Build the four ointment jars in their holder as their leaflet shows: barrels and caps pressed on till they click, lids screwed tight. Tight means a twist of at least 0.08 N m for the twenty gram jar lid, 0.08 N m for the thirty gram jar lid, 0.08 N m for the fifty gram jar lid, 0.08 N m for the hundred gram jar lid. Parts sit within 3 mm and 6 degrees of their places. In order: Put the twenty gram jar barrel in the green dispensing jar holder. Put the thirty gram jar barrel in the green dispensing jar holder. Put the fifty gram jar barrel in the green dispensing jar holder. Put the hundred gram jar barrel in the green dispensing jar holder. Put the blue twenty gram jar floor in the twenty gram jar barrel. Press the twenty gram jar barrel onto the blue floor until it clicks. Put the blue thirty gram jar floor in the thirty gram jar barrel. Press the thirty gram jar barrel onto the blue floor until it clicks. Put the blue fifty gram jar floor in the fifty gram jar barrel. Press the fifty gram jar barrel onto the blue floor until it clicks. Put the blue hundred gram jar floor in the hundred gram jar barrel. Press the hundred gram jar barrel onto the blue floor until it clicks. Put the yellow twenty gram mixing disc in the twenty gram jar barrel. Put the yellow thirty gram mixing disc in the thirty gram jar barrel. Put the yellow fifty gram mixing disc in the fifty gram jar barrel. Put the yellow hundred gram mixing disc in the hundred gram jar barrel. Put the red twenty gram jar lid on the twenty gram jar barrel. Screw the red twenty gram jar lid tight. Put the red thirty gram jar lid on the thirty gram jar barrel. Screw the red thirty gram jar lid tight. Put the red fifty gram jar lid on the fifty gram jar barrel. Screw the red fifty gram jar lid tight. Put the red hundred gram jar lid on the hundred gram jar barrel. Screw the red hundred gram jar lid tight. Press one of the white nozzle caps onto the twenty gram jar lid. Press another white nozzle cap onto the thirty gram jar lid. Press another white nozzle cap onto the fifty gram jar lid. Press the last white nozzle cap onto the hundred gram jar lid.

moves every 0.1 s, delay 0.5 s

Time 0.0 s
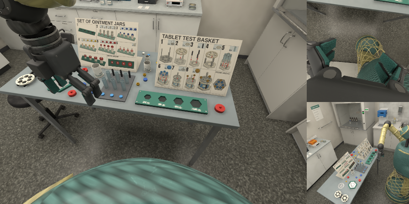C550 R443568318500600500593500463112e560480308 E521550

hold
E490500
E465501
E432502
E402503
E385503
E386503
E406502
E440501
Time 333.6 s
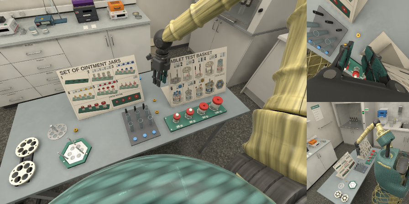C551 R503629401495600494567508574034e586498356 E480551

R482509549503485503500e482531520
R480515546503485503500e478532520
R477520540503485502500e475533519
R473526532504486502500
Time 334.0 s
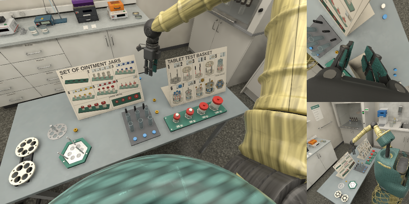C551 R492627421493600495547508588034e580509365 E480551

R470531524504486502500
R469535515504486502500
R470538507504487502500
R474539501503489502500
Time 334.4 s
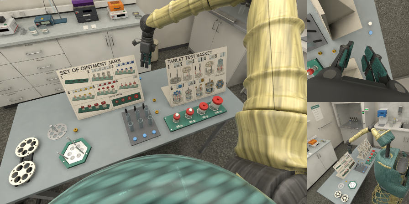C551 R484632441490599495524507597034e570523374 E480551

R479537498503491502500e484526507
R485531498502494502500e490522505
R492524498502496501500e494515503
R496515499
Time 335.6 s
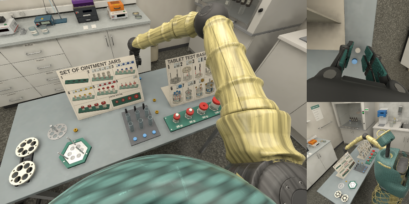C551 R462663450486599499489500599034e550548383 E480551

R500499500
hold
hold
R500504500
R500508501
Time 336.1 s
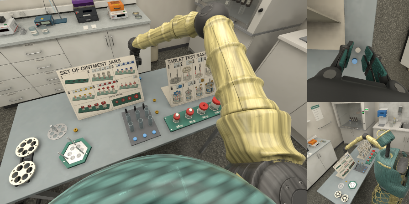C551 R462664451486599499489500599034e550548383 E480551

R501512501
R501514501
R500513500
R500508500
R500503500
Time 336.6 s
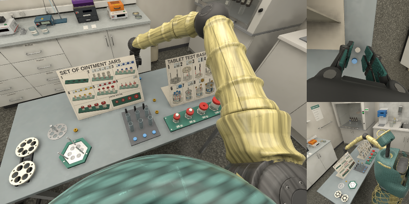C551 R462665451486599499489500599034e550549383 E480551

hold
R499500499500500500466
hold
hold
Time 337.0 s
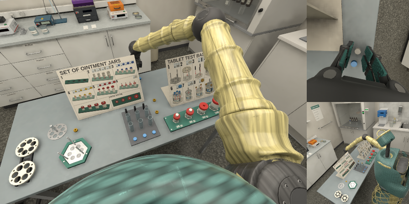C551 R462670451486599498489500599034e549552383 E480551

hold
hold
hold
R500497500
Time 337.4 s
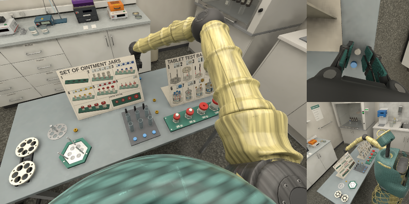C551 R462671451485599498489500599022e549552383 E480551

R501492500
R502484500500501500500
R505476501500502500500e510487498
R510467502500503500500e516481496
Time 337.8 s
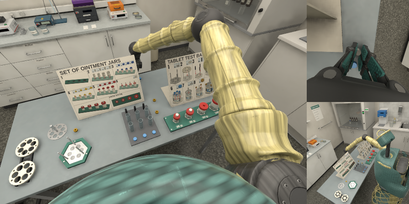C551 R462671451485599498489500599013e549552383 E480551

R515460503499505500500e518475494
R520455502499506499500e521471492
R523453500500506499500e523469491
R525453496500507500500e527468489
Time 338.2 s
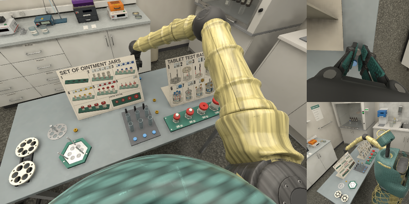C551 R464664451485599499491500600013e551548383 E480551

R526454491499507500500e529467486
R527456485499507499500e530467484
R527457480499508499500e532467481
R527459476499508499500e533467478
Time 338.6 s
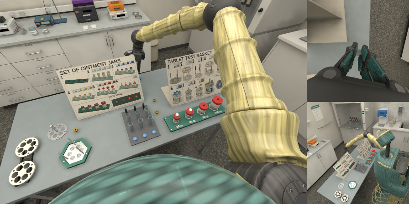C551 R472645452486599500499499600013e561536379 E480551

R527461472499508499500e533469477
R527462470499508499500e533470475
R527465468499509499500e534472473
R529468467499509499500
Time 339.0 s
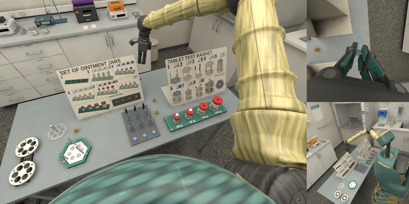C551 R484626446486599502511500599013e575521372 E480551

R531472466499508499500
R534479465499508500500
R536487465499509500500e540490469
R538497465499509499500e541497471
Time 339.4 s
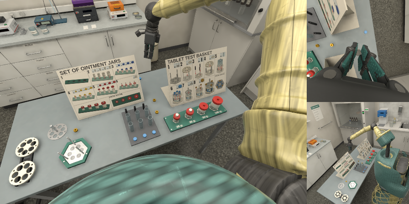C551 R496609433486599504524499597013e590507360 E480551

R540506467499509499500
R541514469499509499500
R541519469499508499500
R540522470500508500500e538513475
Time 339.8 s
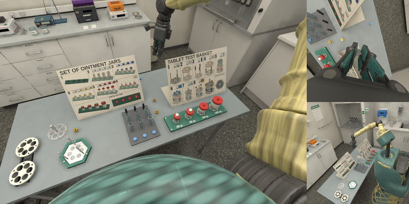C551 R511600418487599506536500593013e607499346 E480551

R540525472500508500500e538518476
R540527473499508499500e535519476
R539528474499508499500e534520475
R538530474500508499500e533521474
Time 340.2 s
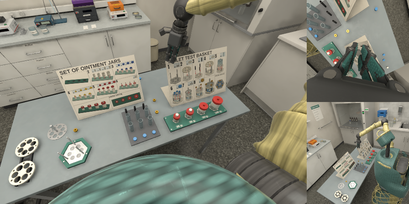C551 R528605404488599507548500588013e624501334 E480551

R536530475500507499500e530522476
R530526479500506500500
R523522485500505499500
R519522487499504499500e501492491
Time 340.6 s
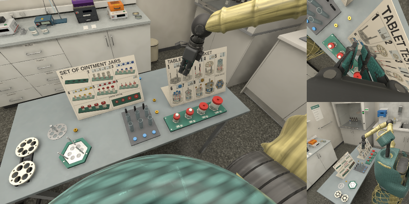C551 R544615394488599508557500582013e641510322 E480551

R520524486499504499500e484466496
R522528484500505500500e472453501
R518527486501505500500e469460507
R513523491e472473512
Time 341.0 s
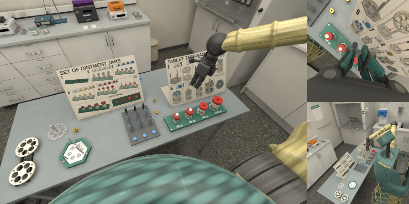C551 R559628383488599510566500575013e652518312 E480551

R508517495500502499500e477482513
R504510498e483488511
R500504499e486490508
R499501499e487490507
